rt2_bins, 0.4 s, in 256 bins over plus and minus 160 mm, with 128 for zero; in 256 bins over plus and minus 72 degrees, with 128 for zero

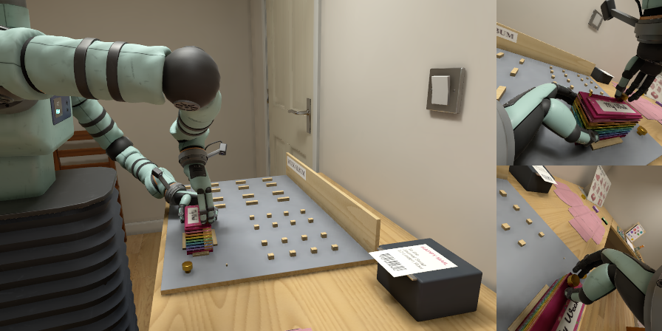R 369 -173 93, 0 0 -100, -7 -100 0, 30, tips 13 19 104, 20 61 106, 5 61 105. L 363 -72 45, -11 -93 -34, -99 11 1, 58, tips 13 -4 104, 18 -74 105, 3 -74 105. Base. Camera 271 -861 392, 27 92 -27, 96 -29 -4

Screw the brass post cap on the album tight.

0 128 127 128 128 128 126 200 129 133 128 128 122 127 128 122 128 128 128 128 128 128 128 74 128 128 128 128 128 128 128 128 128 128 128 128
